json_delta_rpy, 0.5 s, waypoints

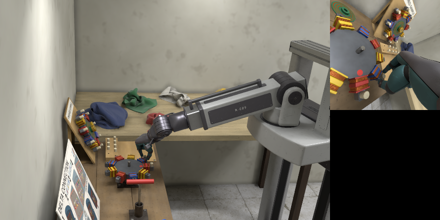R 534 -252 86, -22 -12 -97, 46 -89 1, 2, tips 16 33 122, 16 68 123, 7 32 71, -8 29 66, -18 31 58. Base. Camera 1131 1182 986, -39 -83 -40, -91 40 7

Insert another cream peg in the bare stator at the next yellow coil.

{"arm": {"position": {"x": -0.2, "y": -0.4, "z": 9.3}, "grip": 0.13, "thumb": {"thumb_x": -0.7, "thumb_y": -5.2, "thumb_z": 0.0}, "index": {"index_x": -0.8, "index_y": 4.1, "index_z": -0.4}, "middle": {"middle_x": -1.0, "middle_y": 4.0, "middle_z": 16.2}, "ring": {"ring_x": -1.0, "ring_y": 2.5, "ring_z": 11.3}, "little": {"little_x": 0.0, "little_y": 2.1, "little_z": 13.0}}, "base": {"forward": -0.1, "left": 0.2, "turn_left": 0.0}}
